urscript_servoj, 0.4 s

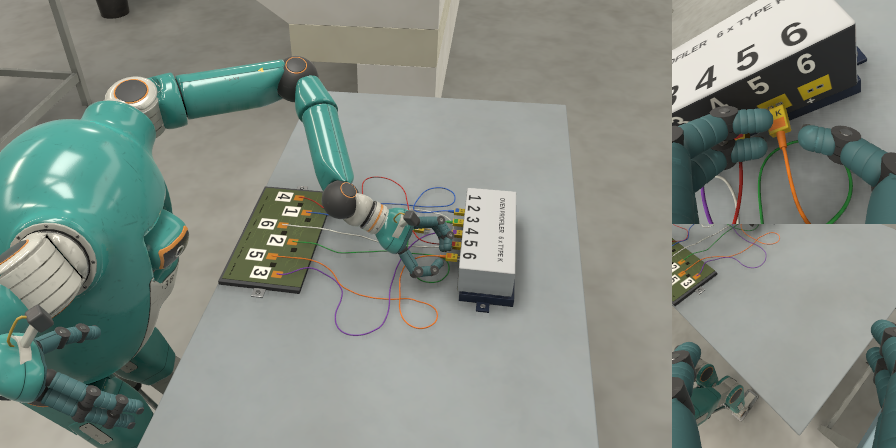R joints -42 47 106 133 -42 86 -113, 187 -404 268, 63 43 -64, 54 -84 -3, 126, tips 0 -75 146, 12 74 147, -12 74 147. L joints 107 45 -96 100 -158 60 -19, 668 36 42, 84 -15 -52, -40 -82 -41, 19, tips 0 18 130, 12 -15 130, -12 -19 131. Torso joints 421. Base. Camera 508 -937 923, -4 78 -63, 100 1 -5
servoj([-0.7248, 0.8255, 1.8530, 2.3239, -0.7264, 1.5049, -1.9747]) # right
rq_move(0) # right
set_thumb([0.000, -0.075, 0.146]) # right
set_index([0.012, 0.074, 0.147]) # right
set_middle([-0.012, 0.074, 0.147]) # right
servoj([1.8626, 0.7923, -1.6805, 1.7438, -2.7531, 1.0426, -0.3244]) # left
rq_move(217) # left
set_thumb([0.000, 0.018, 0.130]) # left
set_index([0.012, -0.015, 0.130]) # left
set_middle([-0.012, -0.019, 0.131]) # left
set_torso([0.421])
set_base([0.000, 0.000, 0.0000])

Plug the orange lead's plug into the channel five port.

servoj([1.8551, 0.8058, -1.6969, 1.7710, -2.8078, 1.0366, -0.3351]) # left
rq_move(218) # left
set_thumb([0.000, 0.019, 0.130]) # left
set_index([0.012, -0.017, 0.131]) # left
set_middle([-0.012, -0.017, 0.130]) # left
